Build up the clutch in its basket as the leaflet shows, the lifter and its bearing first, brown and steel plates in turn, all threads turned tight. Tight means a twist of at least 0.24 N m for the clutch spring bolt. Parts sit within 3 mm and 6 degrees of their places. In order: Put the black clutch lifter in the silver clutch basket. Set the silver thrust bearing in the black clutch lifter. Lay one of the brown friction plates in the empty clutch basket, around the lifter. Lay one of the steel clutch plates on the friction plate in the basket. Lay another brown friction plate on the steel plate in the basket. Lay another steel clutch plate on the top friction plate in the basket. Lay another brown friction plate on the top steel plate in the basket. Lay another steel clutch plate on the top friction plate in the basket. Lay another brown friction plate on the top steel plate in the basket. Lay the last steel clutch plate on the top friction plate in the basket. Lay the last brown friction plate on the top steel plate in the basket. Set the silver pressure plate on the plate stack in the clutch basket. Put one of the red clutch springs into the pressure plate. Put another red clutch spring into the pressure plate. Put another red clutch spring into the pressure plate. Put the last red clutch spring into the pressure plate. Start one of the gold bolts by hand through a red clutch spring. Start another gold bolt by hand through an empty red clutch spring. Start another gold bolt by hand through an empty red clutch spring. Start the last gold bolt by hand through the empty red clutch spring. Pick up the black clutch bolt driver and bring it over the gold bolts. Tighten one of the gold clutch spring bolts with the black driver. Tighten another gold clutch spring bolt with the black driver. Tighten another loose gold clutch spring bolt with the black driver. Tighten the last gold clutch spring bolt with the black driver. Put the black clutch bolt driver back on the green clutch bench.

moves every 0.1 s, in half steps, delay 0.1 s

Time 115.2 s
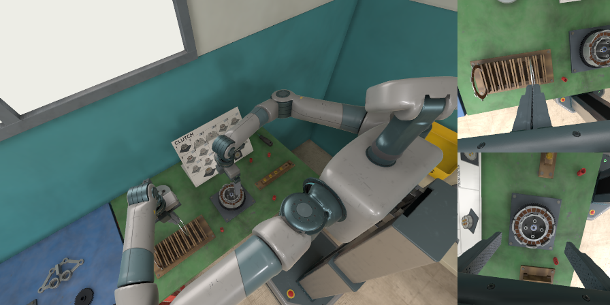C554 R487717368500600500555500416122e550653425 L436707321513599509582484556001e452640234

R504428499500502500500 L585510582543502438500
L587512583544500436500
L587512583546500435500
L585512582545500433500
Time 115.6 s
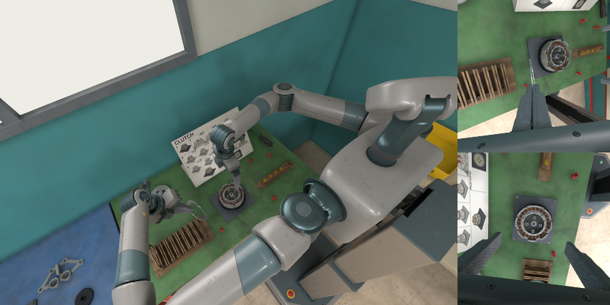C554 R487705368500600500554500416122e550646425 L449708334545585528571447547001e450641236

L584510580545500433500
L581508580546500435500
L580508579546500435500e457530576
L577506576546500435500
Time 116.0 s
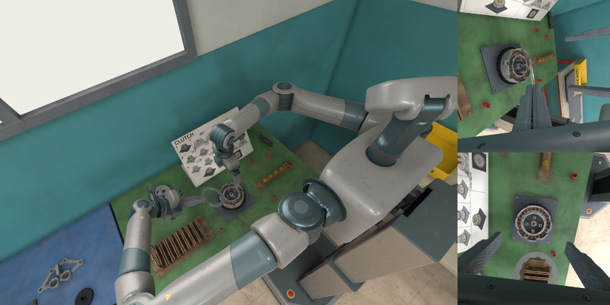C554 R487705368500600500554500416122e550645425 L462709346571554545545416530001e446643243

R503498500 L574504576544500436500
L569504570542500439500
L551502551531498454500
L530500529
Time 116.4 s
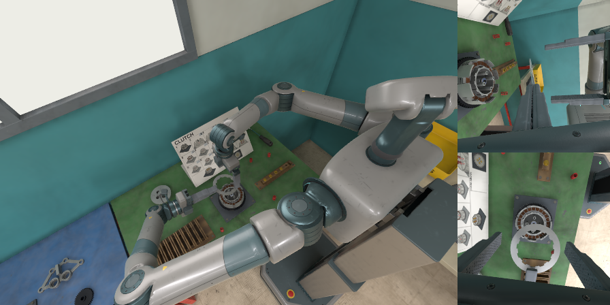C554 R487705368500600500554500416122e550645425 L474711358584514552511401508001e440651258

hold
hold
hold
hold
